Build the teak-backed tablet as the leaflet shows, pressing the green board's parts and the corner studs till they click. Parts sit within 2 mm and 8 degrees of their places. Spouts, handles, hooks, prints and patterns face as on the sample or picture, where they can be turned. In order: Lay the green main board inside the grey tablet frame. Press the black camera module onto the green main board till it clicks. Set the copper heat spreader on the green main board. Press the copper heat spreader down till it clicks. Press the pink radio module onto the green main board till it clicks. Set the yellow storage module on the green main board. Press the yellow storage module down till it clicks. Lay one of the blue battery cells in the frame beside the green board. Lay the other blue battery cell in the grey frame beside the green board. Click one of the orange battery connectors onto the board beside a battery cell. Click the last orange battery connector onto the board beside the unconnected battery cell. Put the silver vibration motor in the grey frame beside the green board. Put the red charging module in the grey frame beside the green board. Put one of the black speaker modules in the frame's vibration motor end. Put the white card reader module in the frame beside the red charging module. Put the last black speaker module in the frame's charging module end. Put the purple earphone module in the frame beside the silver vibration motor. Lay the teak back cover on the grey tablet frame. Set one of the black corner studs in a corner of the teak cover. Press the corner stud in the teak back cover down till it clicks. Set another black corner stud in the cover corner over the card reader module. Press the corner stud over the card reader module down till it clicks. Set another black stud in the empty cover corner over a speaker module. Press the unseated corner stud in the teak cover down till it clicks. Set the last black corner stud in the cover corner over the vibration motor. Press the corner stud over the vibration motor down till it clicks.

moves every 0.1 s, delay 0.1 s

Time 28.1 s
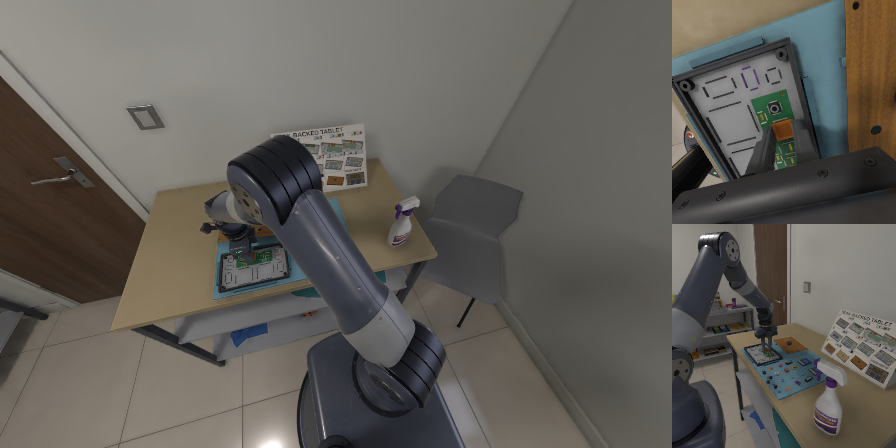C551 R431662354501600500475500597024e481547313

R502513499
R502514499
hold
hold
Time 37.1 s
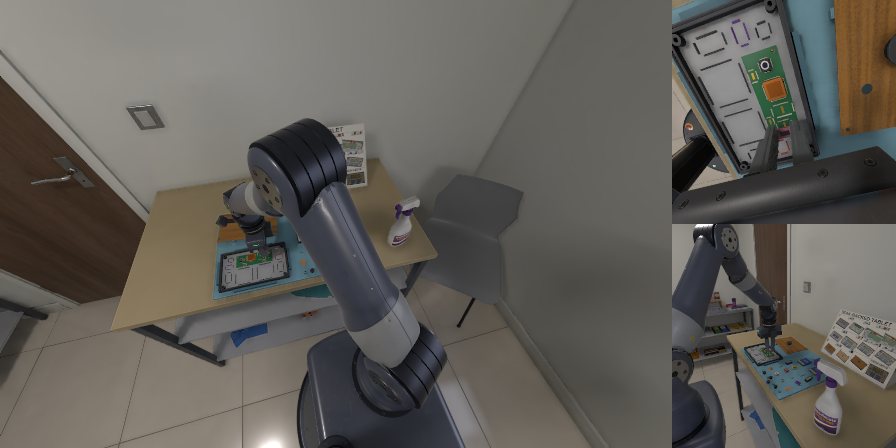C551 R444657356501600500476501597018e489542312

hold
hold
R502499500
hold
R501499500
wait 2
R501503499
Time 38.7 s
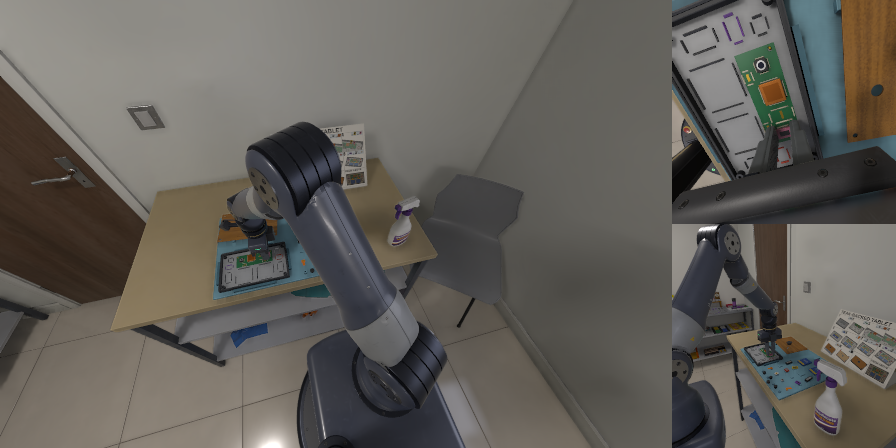C551 R443662356500600500476500597018e487544314

R502511499
hold
hold
R501505499
R501501500500500499510
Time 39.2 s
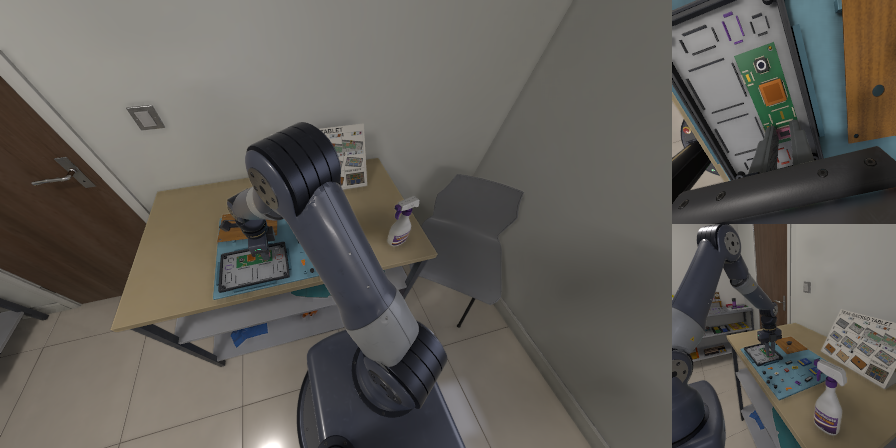C551 R443662356500600500476500597018e487544315

R501500500500500499507
hold
hold
R501499499
R501494499
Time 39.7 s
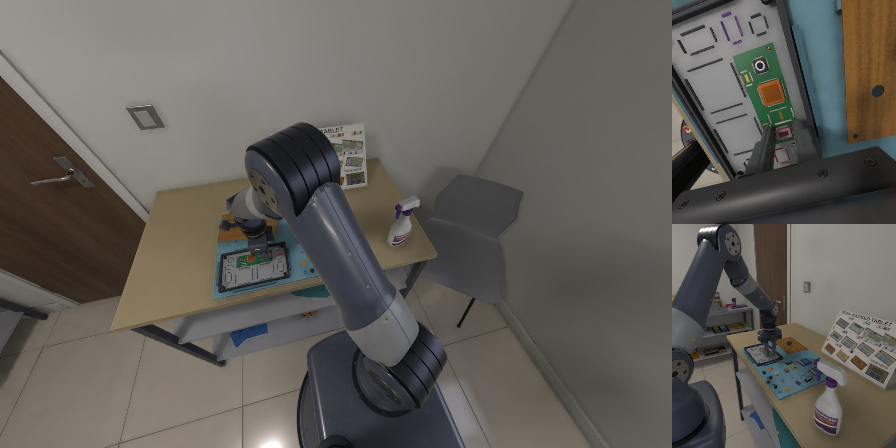C551 R444662356501600500476500597025e487544314

R501488500500500501512
R505485502500501501500
R511484505500503500500
R521484511500506500500
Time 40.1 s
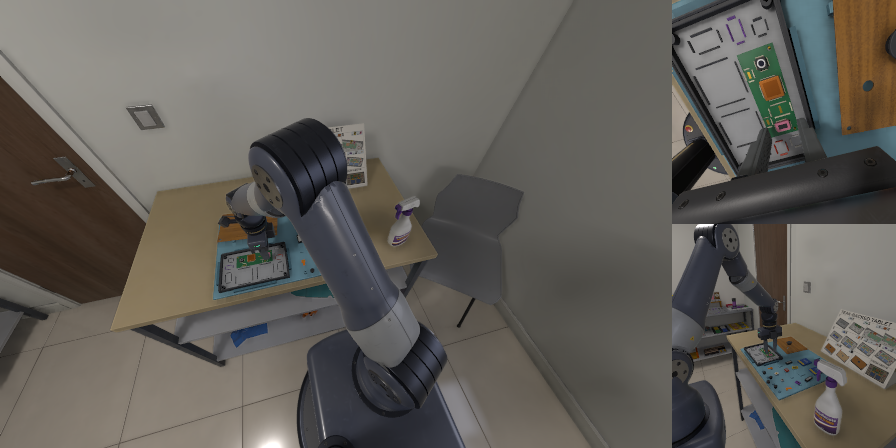C551 R445657357500600500478500597037e489542313

R530486516500509500500
R538492519500512500500
R542498521500513500500
R543503523500513500500
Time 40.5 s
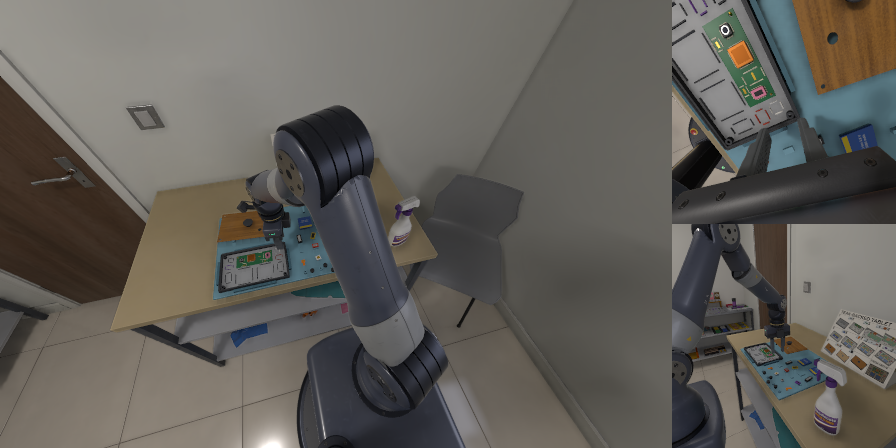C551 R458653364500600500492500600037e497538313

R542505522500513500500
R538506520500512499500
R533506517500510499500
R524505512500507500500
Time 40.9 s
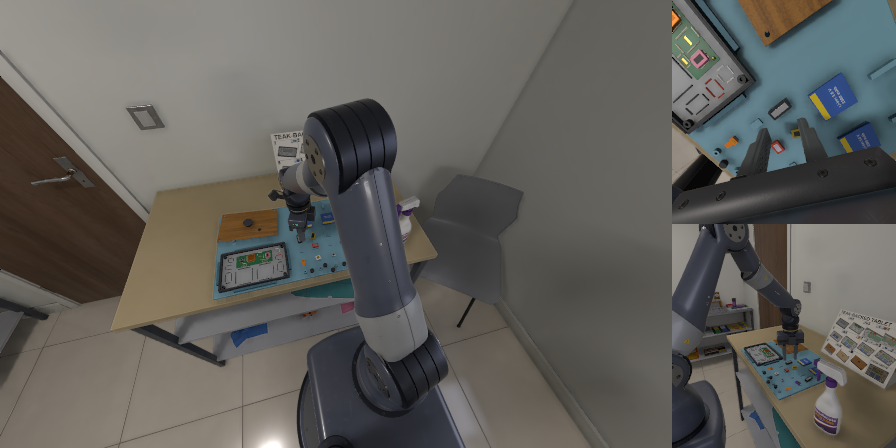C551 R477656374500600499513501599037e505539320

R515503507501505500500
R507501503
hold
hold
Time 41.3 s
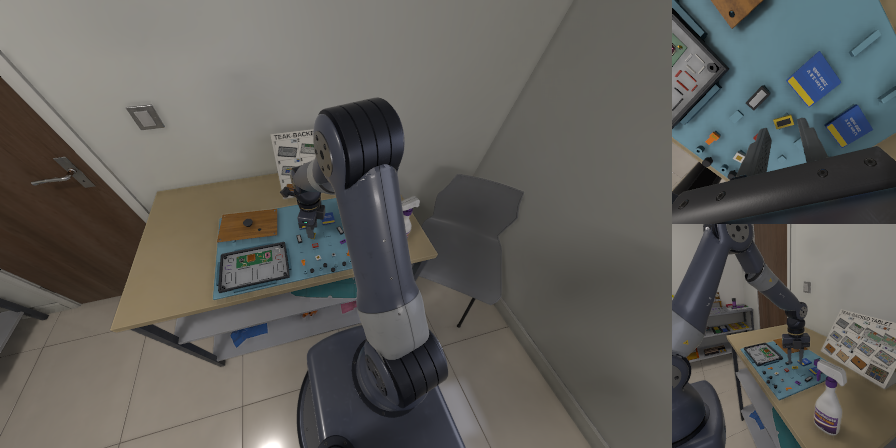C551 R481657376500600500517500599037e507539321

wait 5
R500504499
R500509499
R500511499
R500510500
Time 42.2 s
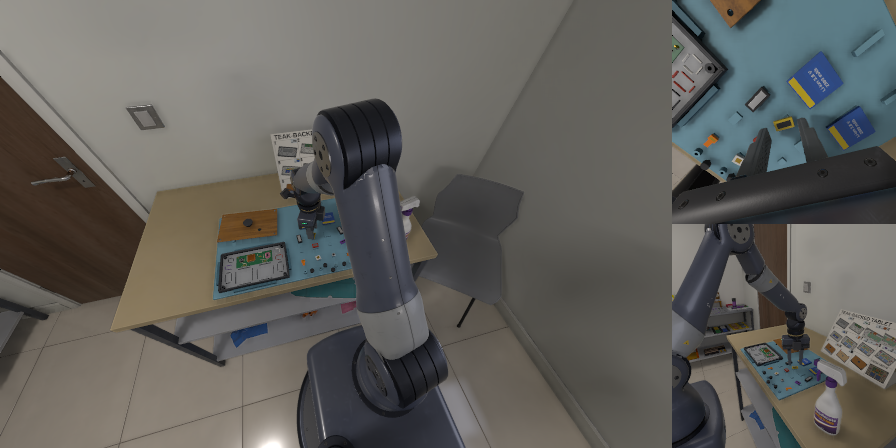C551 R481659376500600500517500599037e506540322

R500507500
R501505500
R501502499
hold
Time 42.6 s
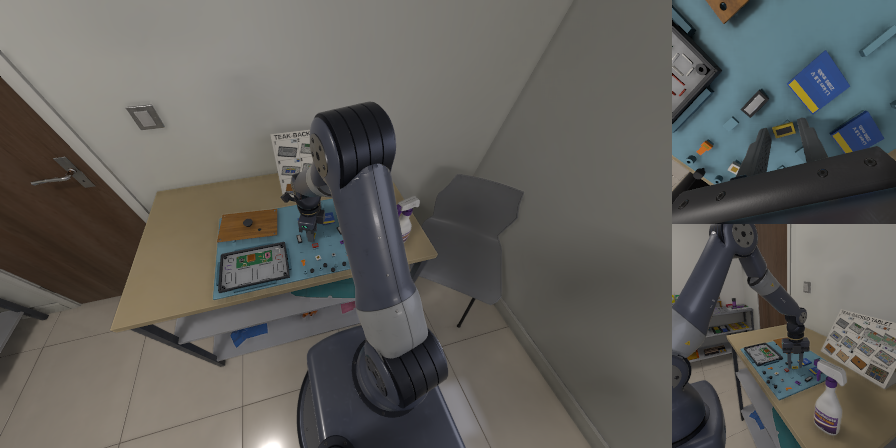C551 R480662376500600500517500599037e505541324

R501499499500500500479
hold
hold
R500499500
hold
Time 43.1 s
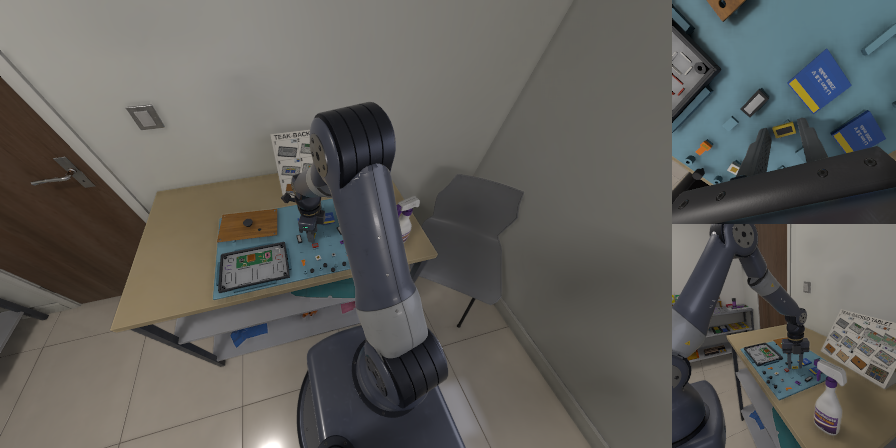C551 R481662376500600500517500599037e505541324

hold
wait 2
R501499499
R501494499
R500489499
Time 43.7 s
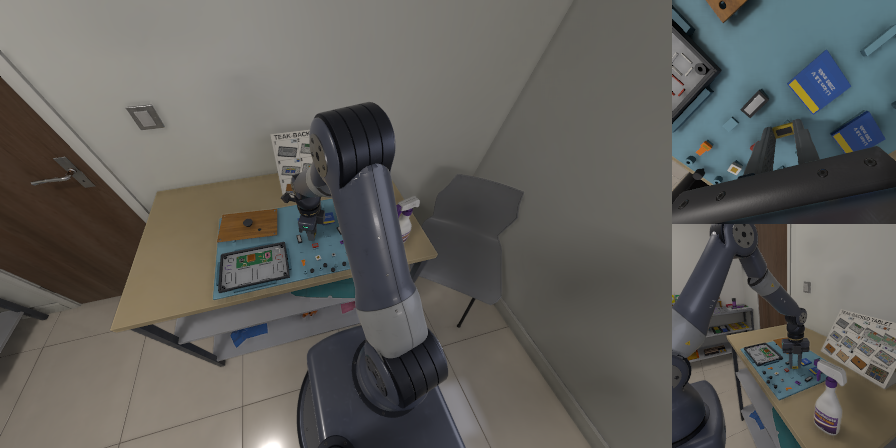C551 R480662376500600500517500599026e505541323

R496488497500498500500
R489490494500496500500
R478491489500494500500
R468491484500491500500
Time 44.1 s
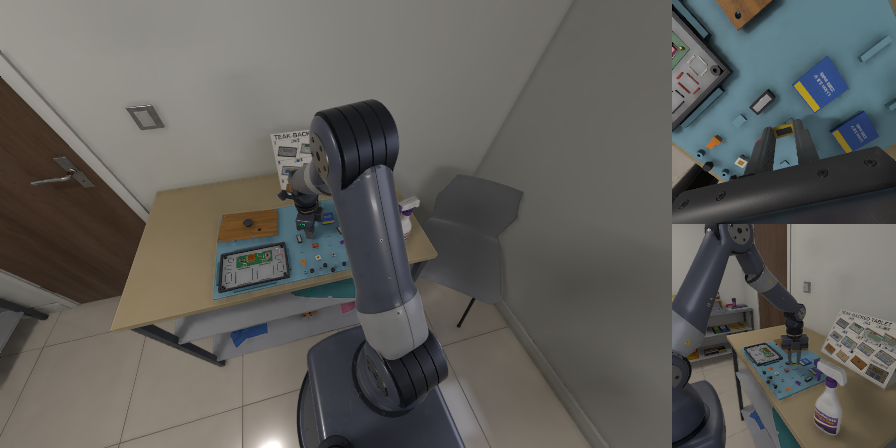C551 R477657374501600500513500599026e504539320

R460495480500489500500
R455498477499487501500
R453501476499486501500
R454502477500487500500
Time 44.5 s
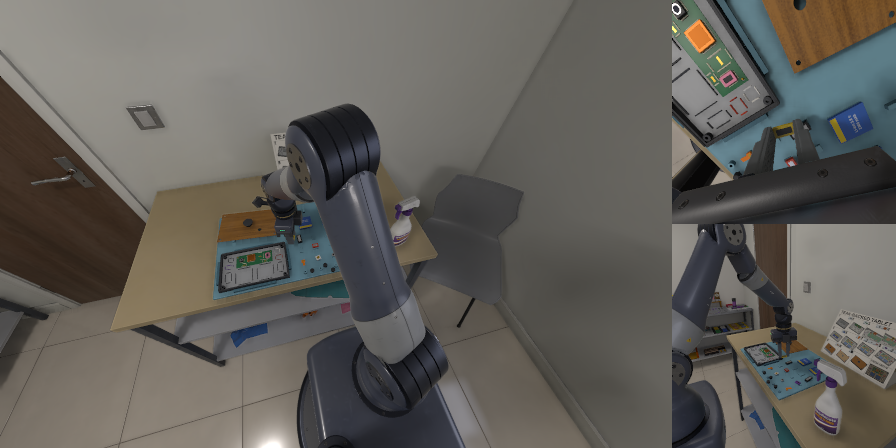C551 R459656365501600499495501600026e495540316

R458501479500488500500
R464501481500489501500
R475501487500493501500
R485501493500496501500
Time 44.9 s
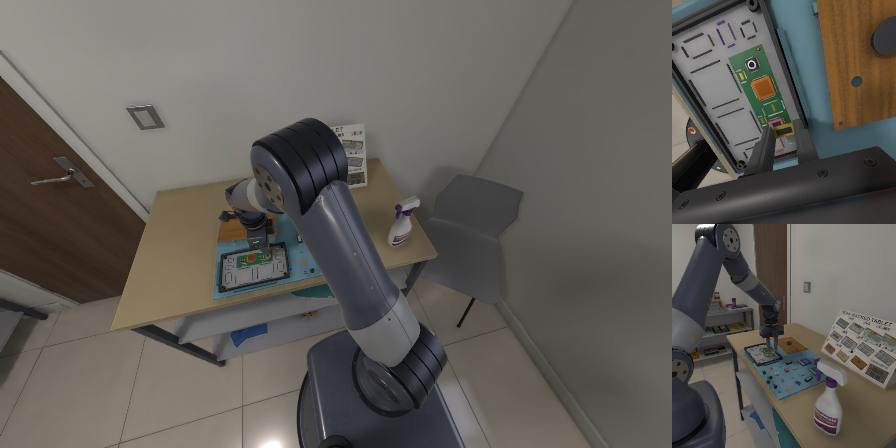C551 R441657357501600500478500598026e487543313

R494500497
hold
hold
hold
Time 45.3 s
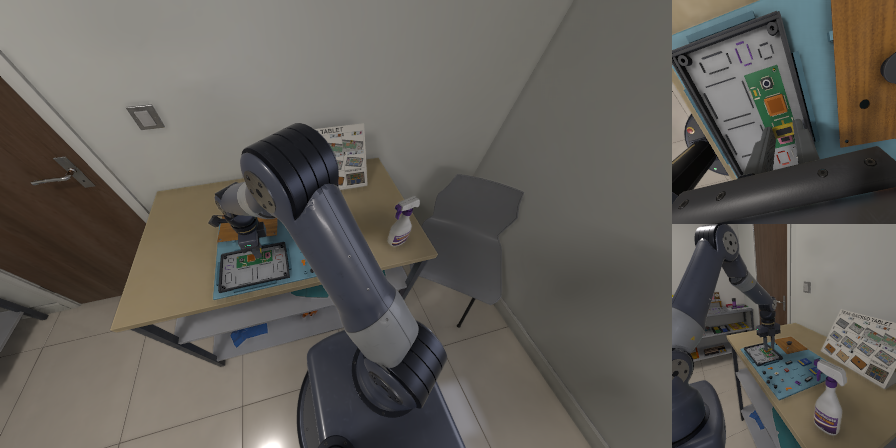C551 R439657356500600500476500597026e486543312

hold
hold
hold
R502499500
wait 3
R501504499
R501508498
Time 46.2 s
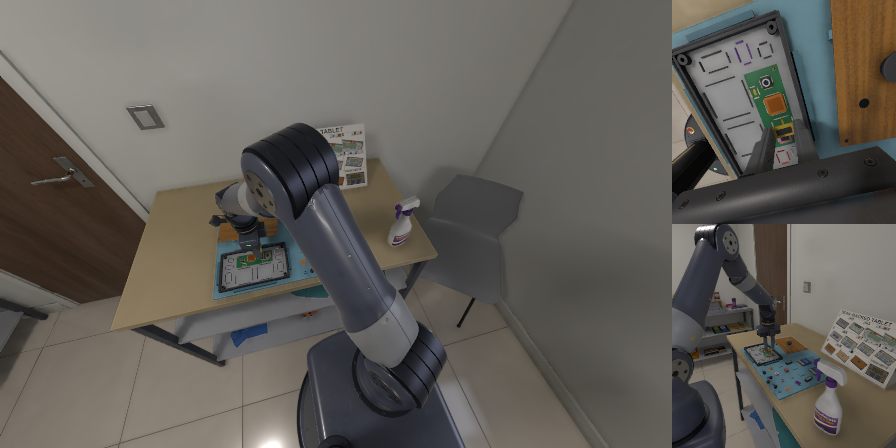C551 R439658356500600500476500597026e486543313

R501509498
R501508499
R501507499
R501505499
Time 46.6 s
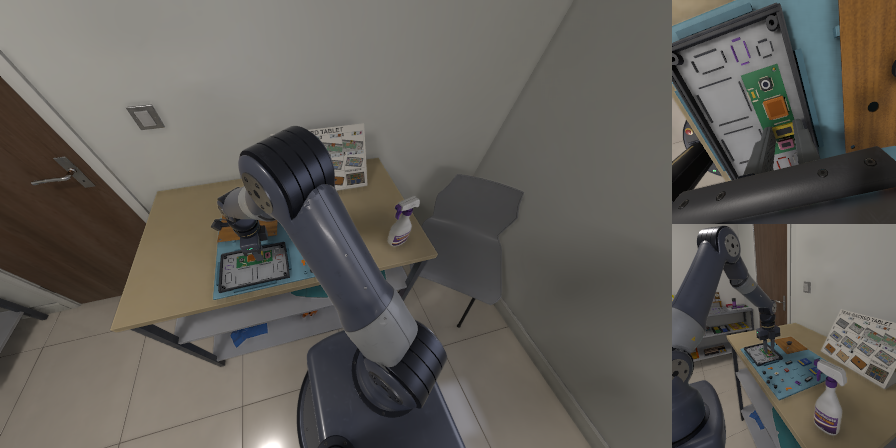C551 R439661355500600500476500597026e485545314

R501505499
R502508499
R502511499
R502513499
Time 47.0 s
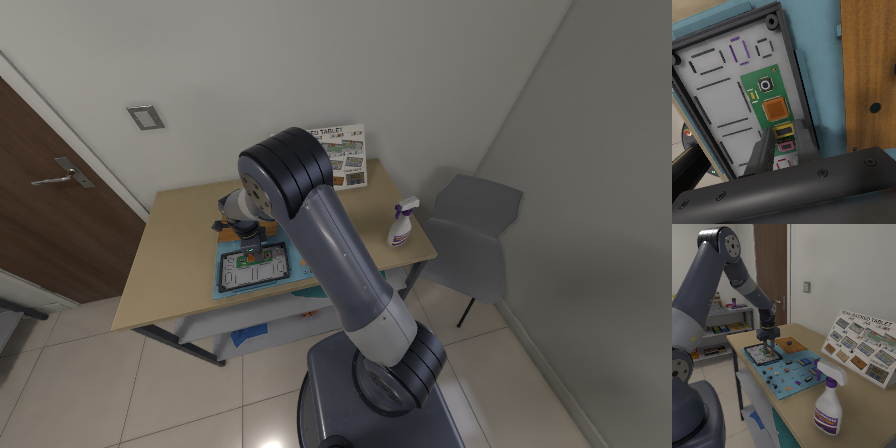C551 R438662356500600500476500597026e484545314

R502512499
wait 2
R502506499
R501501499500500499510
R501500500500500499507
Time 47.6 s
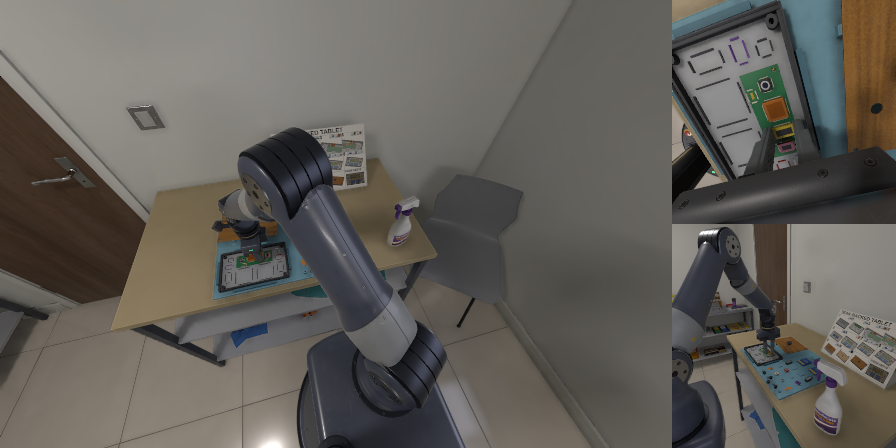C551 R438662356500600500476500597026e484545314

hold
hold
R501499499
R501496499
R501492499
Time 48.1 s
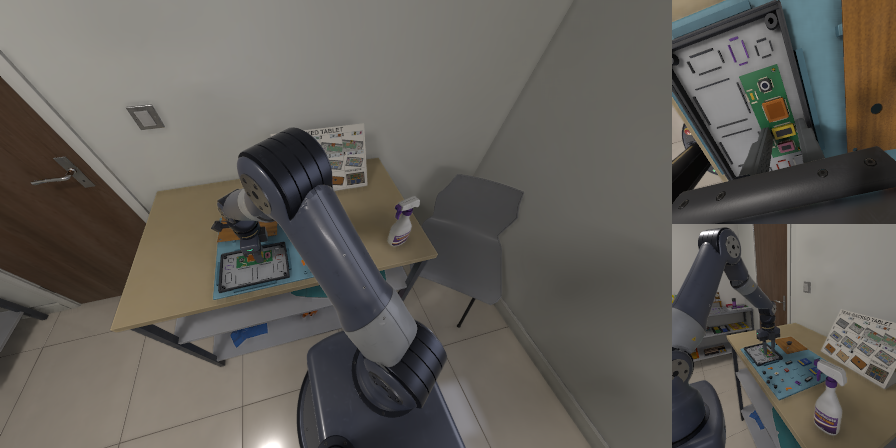C551 R439662355501600500476500597033e484545314

R502493500
hold
R502499500
R501499500500500500483
hold
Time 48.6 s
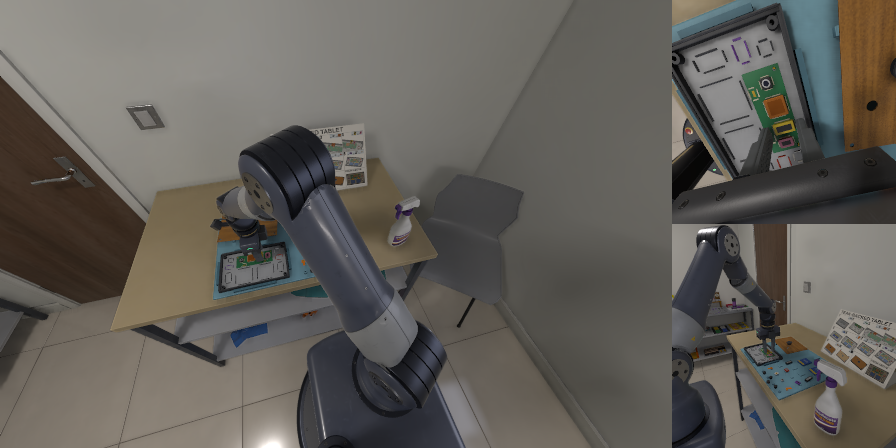C551 R439660355501600500476500597033e485544313

hold
hold
hold
R501502500
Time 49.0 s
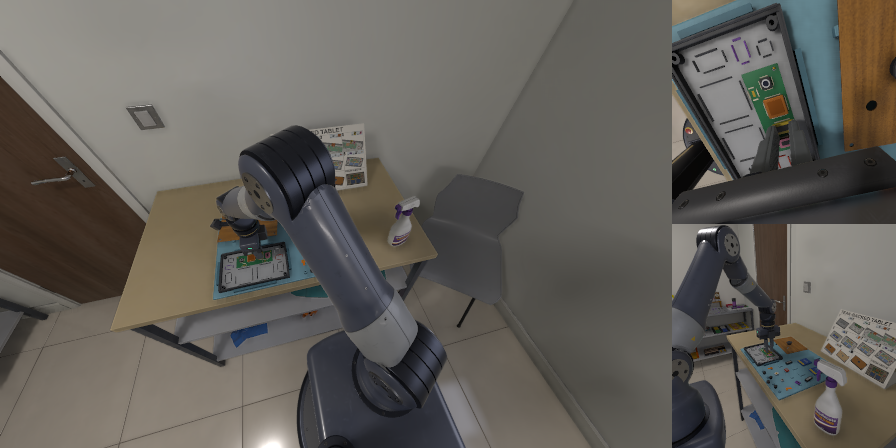C551 R439660356501600500476500597016e485544313

R501505500
R501509499
R502510499
R502515498
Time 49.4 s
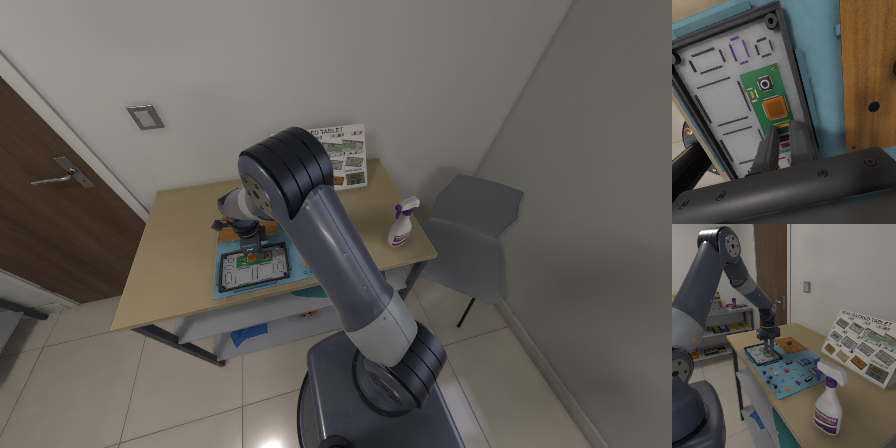C551 R439661356501600500476500597016e484545314

R503518498
R502520498
R503522498
hold
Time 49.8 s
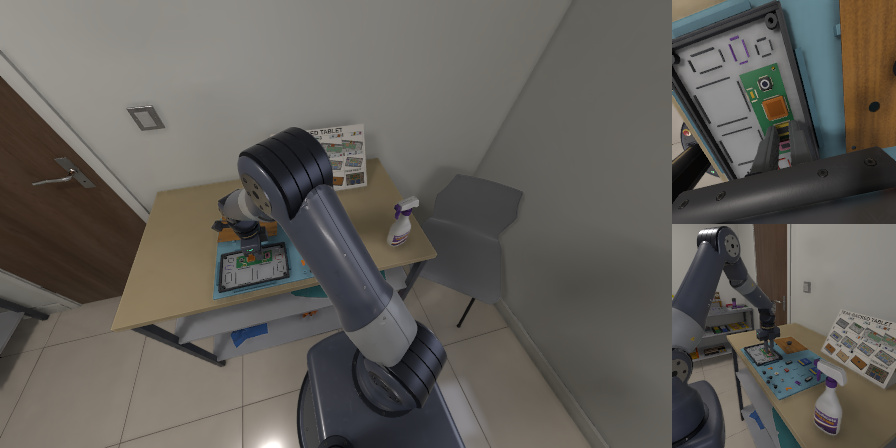C550 R438662356500600501476499597016e484545315

hold
R502511499
R501501499
R501495499
R501489500500499500540
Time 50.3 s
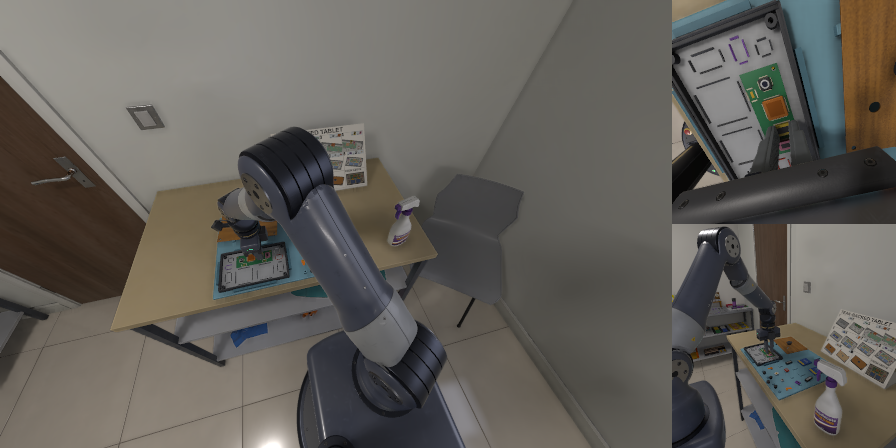C551 R439661355501600500476501597016e485545313

R503484503500496501540
R507484506500492501537
R513485512500484500500
R519487518500477500500
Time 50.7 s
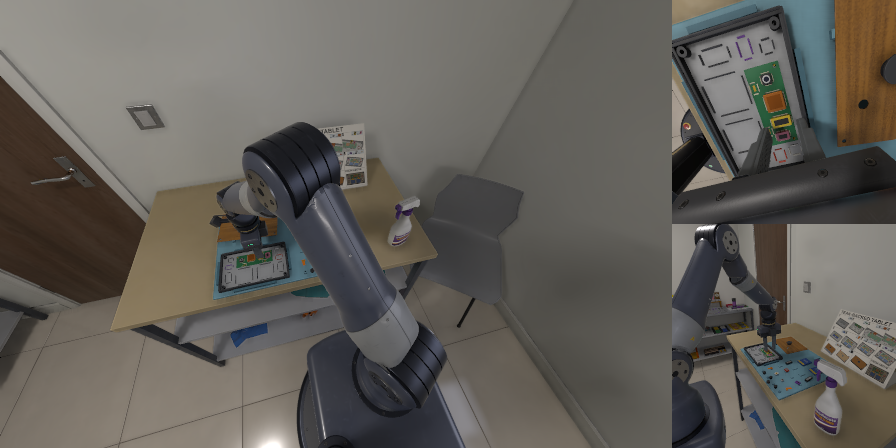C551 R440656357500600500470500595039e487543313

R523491523500471500500
R525496526500468500500
R526499527500466500500
R527500526500465500500
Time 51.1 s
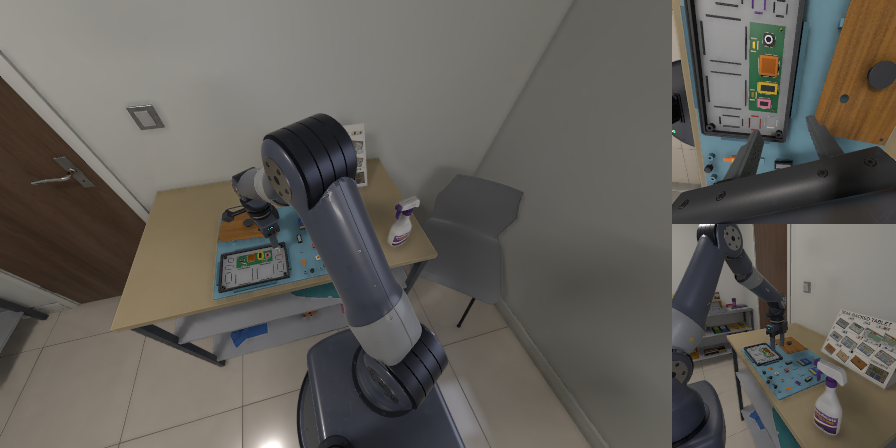C551 R449652366501600499434501575058e493542316

R526501526501465500500
R526502527501465500500
R526504526500465500500
R526505526500466500500
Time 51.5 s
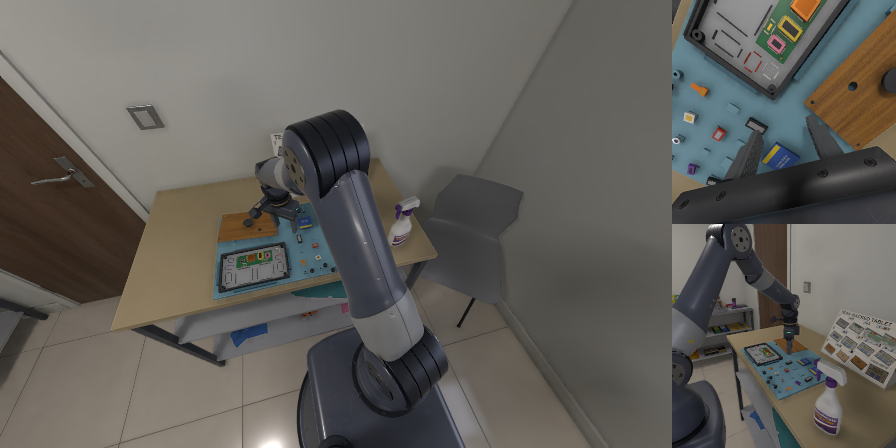C551 R460653378500600500405501532058e497543322

R524505524501469500500
R521505520501473500500
R514504514500481500500
R509503508500488500500
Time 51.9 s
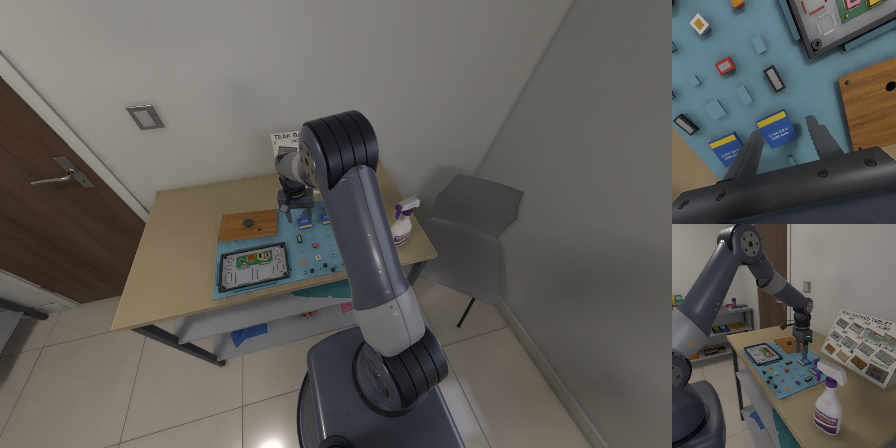C551 R470655388500600500401500486058e501546328

R505501503
hold
hold
hold
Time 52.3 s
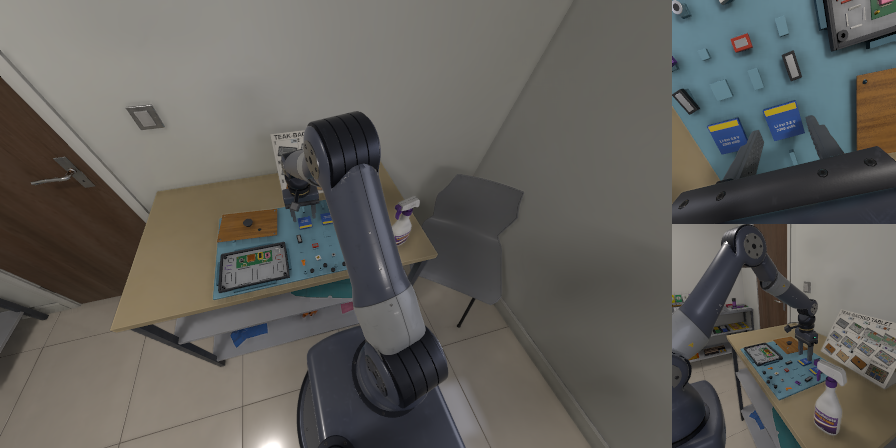C551 R473656391500600500403500476058e502547330

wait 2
R500500499
hold
R500499499
R500499499
hold
R501500499
R501504499
R501509500500499500500
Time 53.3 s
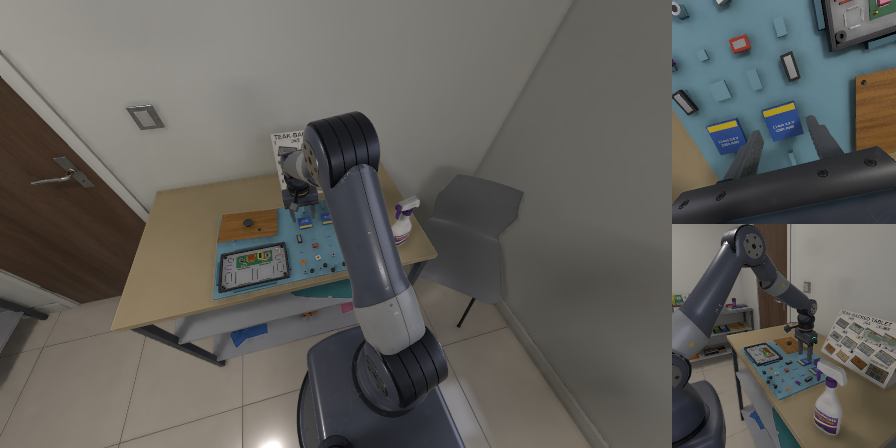C551 R472657390500600500403500476058e502547330

R501511500
R501509499
R501507499
R501505499500500500484
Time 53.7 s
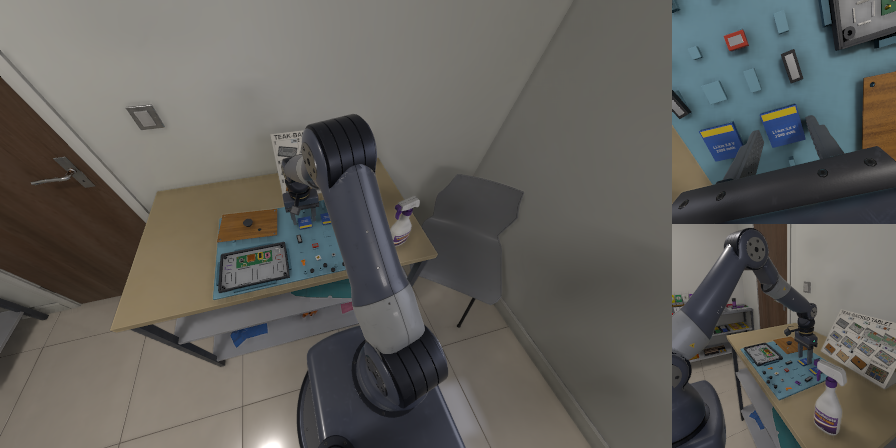C551 R472661390501600500403500475058e501549331

R501502500
hold
hold
hold
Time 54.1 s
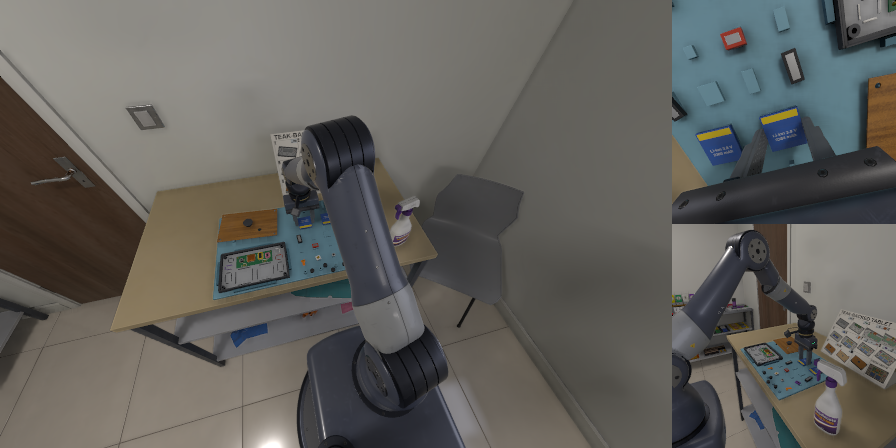C551 R472662390501600499403501475047e501550332

R500494499500500500494
R500489499500501500500
R499487497501504500500
R497489494500509500500
R493490489500517500500
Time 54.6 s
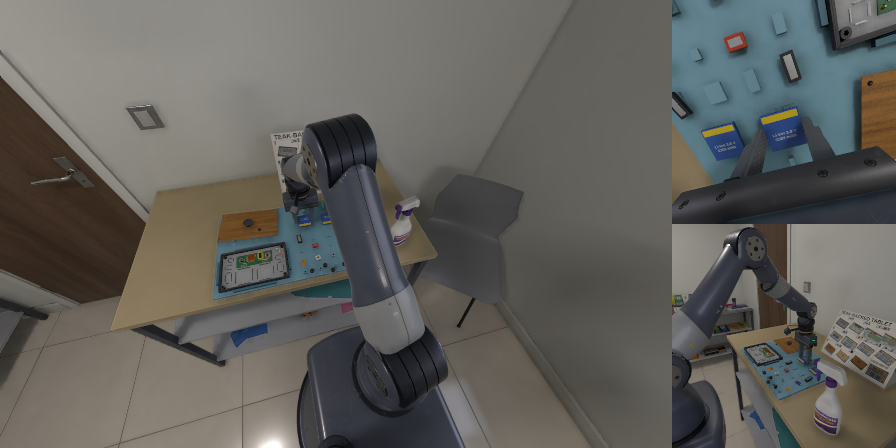C551 R472659390501600500403501478047e501548330

R489491485500525500500
R485494480500532500500
R483497478500536500500
R483499478500537500500
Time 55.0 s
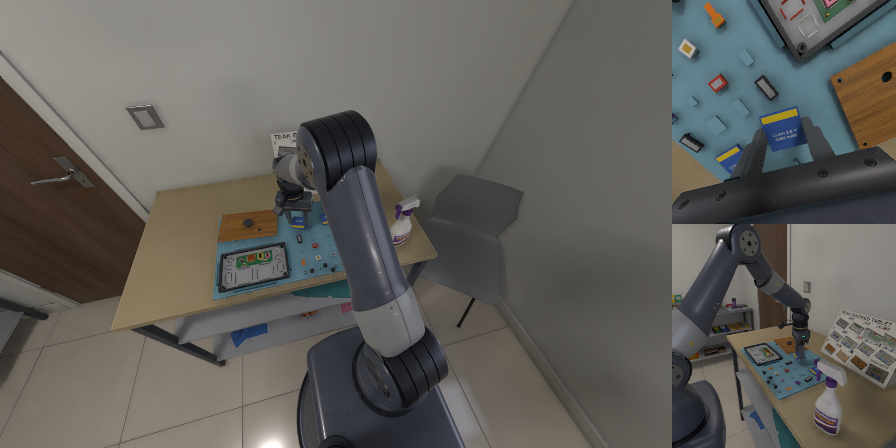C551 R466655383501600500402501520047e499544324

R483499478500538501500
R483499477500538501500
R483499477500538500500
R484500477500537500500
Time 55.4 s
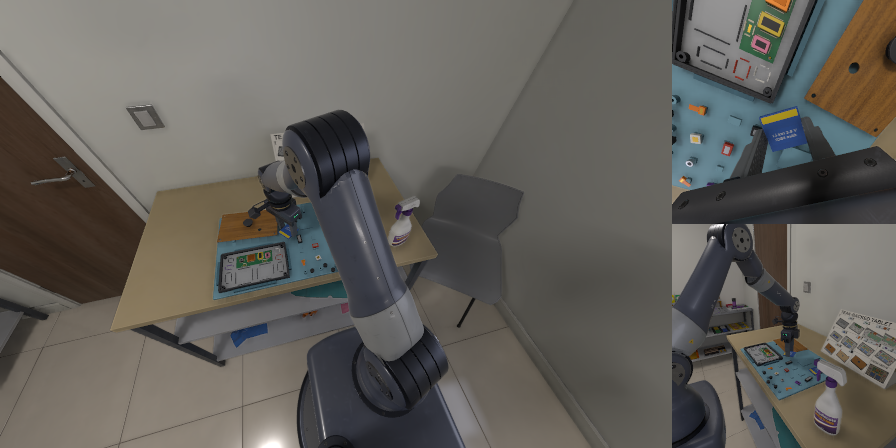C551 R459655375500600500423500564047e496543321

R483499478500538500500
R483499478499538500500
R483499478500538501500
R484499478500538501500
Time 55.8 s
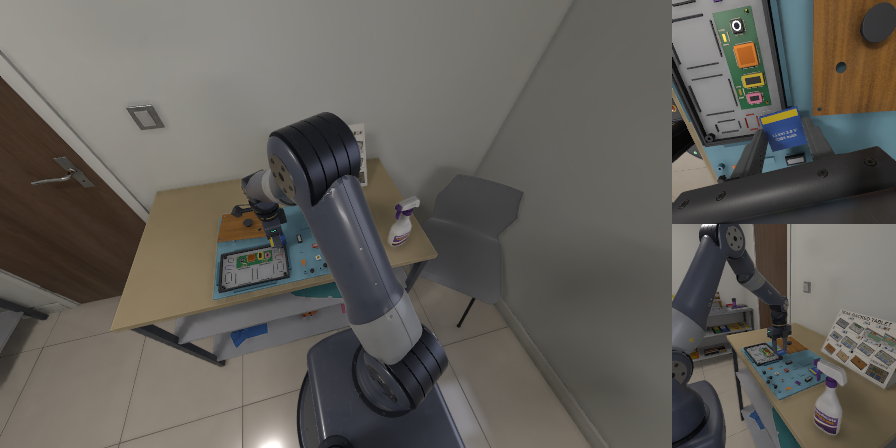C551 R451655364501600499477501597047e492541315

R483499477500538500500
R483499477499538500500
R483499478500538500500
R484500478500538500500
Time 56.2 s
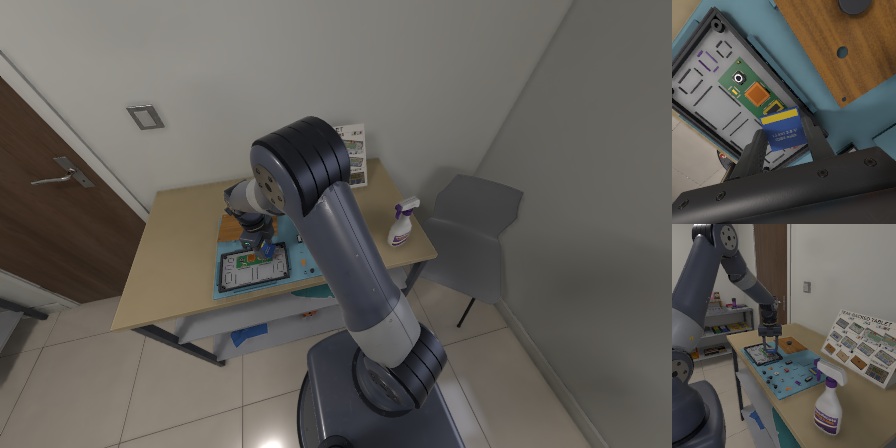C551 R443655354501600500533500594047e489541310

R483501478500538501500
R483501478500538501500
R484502478500538500500
R485503480500534500500
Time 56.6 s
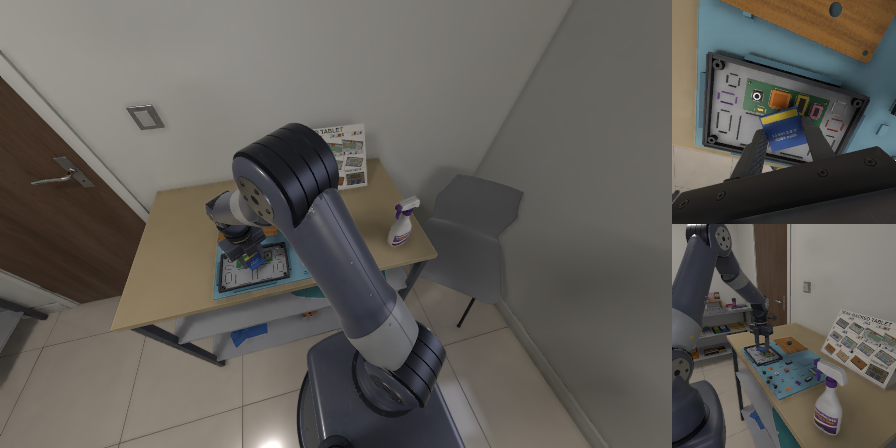C551 R435656345501600500579499562047e485541306

R487502483500529501500
R491501488500521501500
R496500493499513500500
R498500496
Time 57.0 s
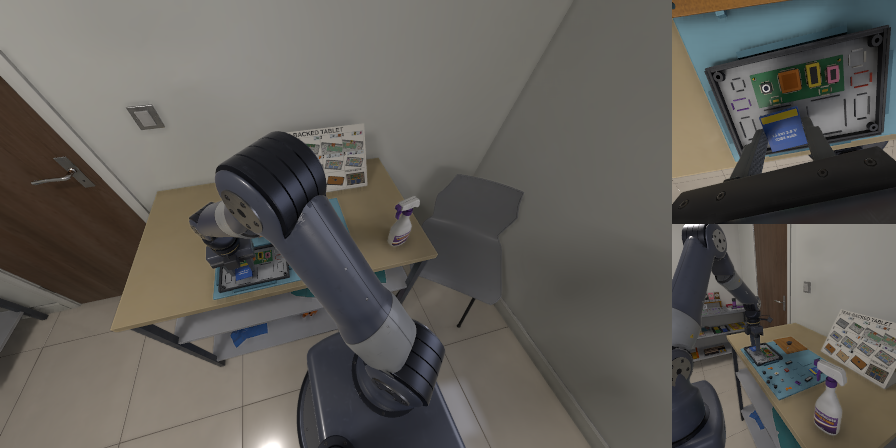C551 R430657339500600500595499530047e483542304

hold
hold
hold
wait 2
R502499501501501500500
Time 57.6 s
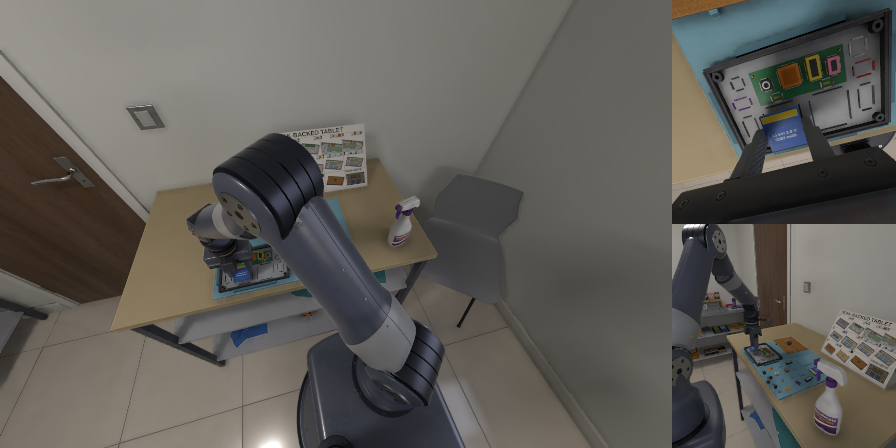C551 R429657338501600499597499525047e482542304

hold
hold
hold
R501504499500499501500
R501508500
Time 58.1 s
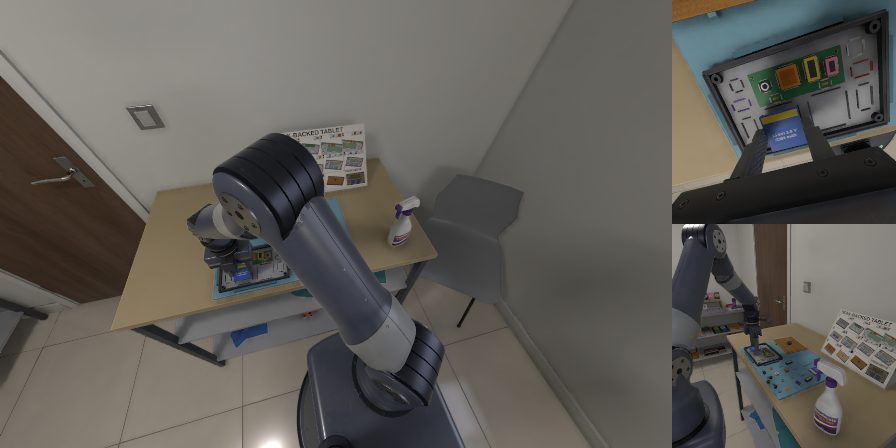C551 R430658338501600500597499524047e482542304

R501509500
R501507500500500501500
R501506499
R501505500
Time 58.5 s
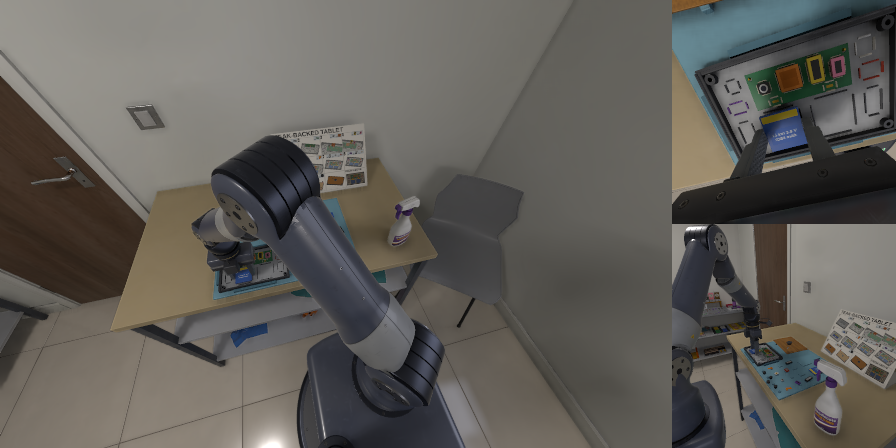C551 R430661338499600500597501525047e481543305

R501503500
hold
hold
R501499500
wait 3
R501499500500500500510
R501499500500500500507
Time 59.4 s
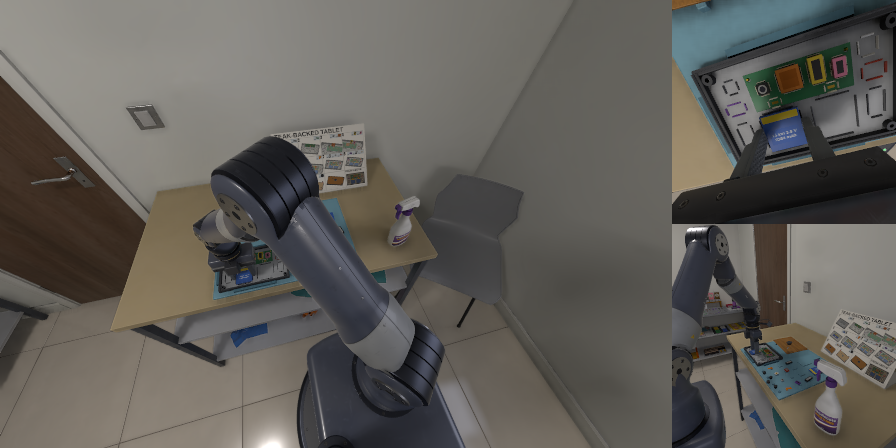C551 R430662338499600500597501525047e480544305

hold
hold
R501498499
R501493499
R502487501500500500504
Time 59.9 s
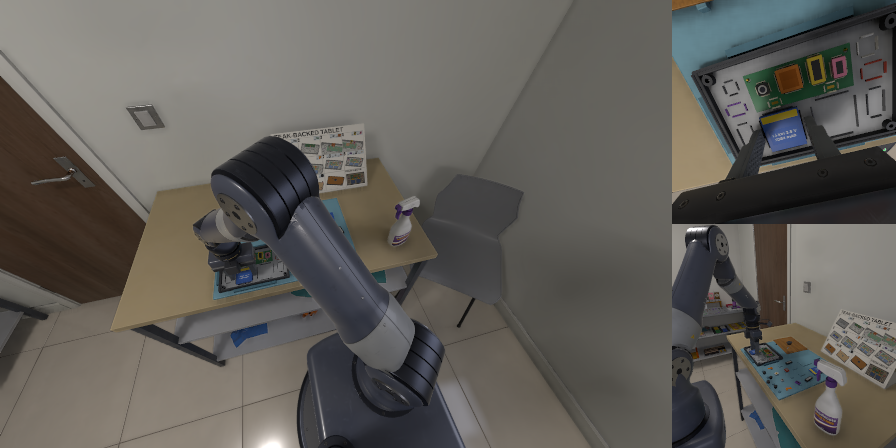C551 R430662338499600500597501525054e480543305

R506484504
R512484509
R520484517
R527487525500501500500
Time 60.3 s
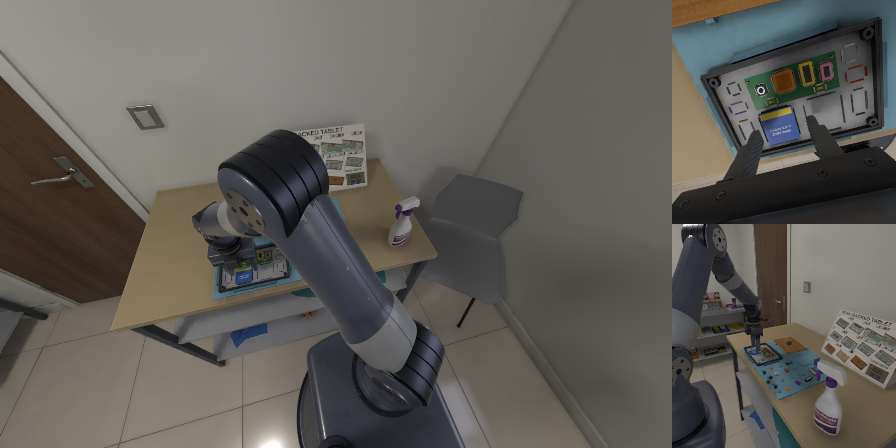C551 R432656340499600500597501525058e484540304

R533492530
R536497532
R537499533
R537499532500501499500
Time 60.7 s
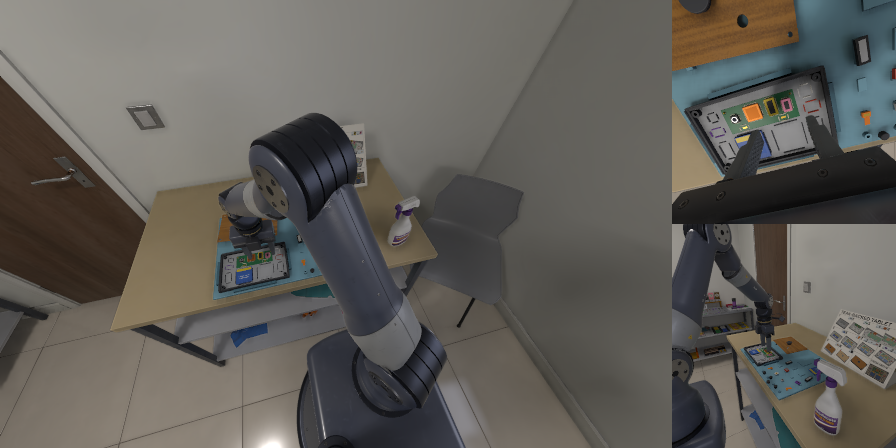C551 R445652353499600500597501524058e492538309

R537499532
R537500533
R537500533501501500500
R537500533
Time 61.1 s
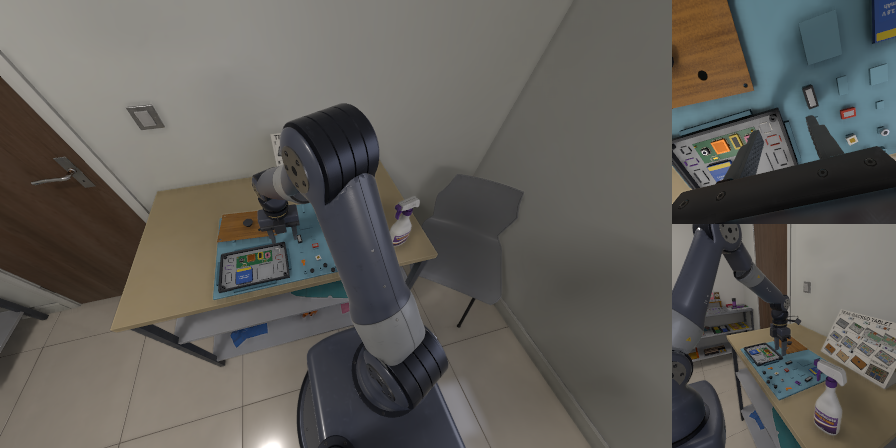C551 R461653367500600499597500524058e499538315

R537500533
R537502533500501499500
R537504533
R535505531
